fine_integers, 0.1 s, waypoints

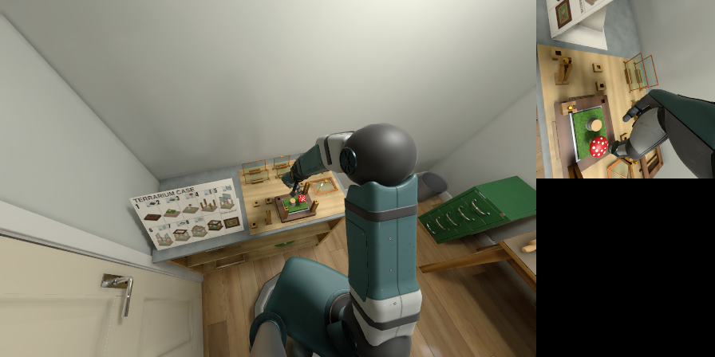R 441 304 1026, 13 -39 -91, 29 89 -34, 28, tips 15 17 125, 15 76 125, 6 44 74. Base. Head 28 56. Camera 3 207 1756, 49 27 -83, 48 -88 0
44121,30373,102553,3892,28793,-5592,2767,1501,1725,12470,1512,7622,12536,645,4362,7412,0,0,0,4962,9774

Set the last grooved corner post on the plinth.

33681,34956,102553,-5967,27396,-8070,2781,1515,1688,12471,1514,7632,12534,639,4388,7325,-2,0,-6,4937,9771
